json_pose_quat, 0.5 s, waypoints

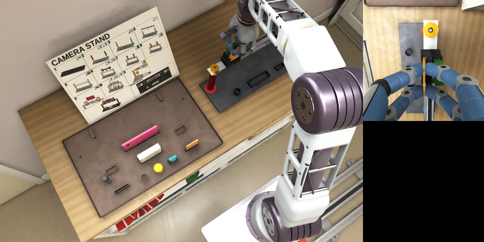R 791 -192 257, 0 1 -100, 100 1 0, 0, tips 18 -6 146, 18 8 146, -18 8 146, -18 -6 146. Camera 418 272 1097, 29 -19 -94, -54 -84 0
{"arm": {"position": [0.791, -0.192, 0.257], "rotation": [0.003, -0.703, -0.711, -0.002], "gripper": 0.000, "thumb": [0.018, -0.006, 0.146], "index": [0.018, 0.008, 0.146], "middle": [-0.018, 0.008, 0.146], "ring": [-0.018, -0.006, 0.146]}}

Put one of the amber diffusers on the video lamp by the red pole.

{"arm": {"position": [0.791, -0.192, 0.245], "thumb": [0.018, 0.006, 0.140], "index": [0.018, -0.009, 0.137], "middle": [-0.018, -0.011, 0.136], "ring": [-0.018, 0.013, 0.136]}}
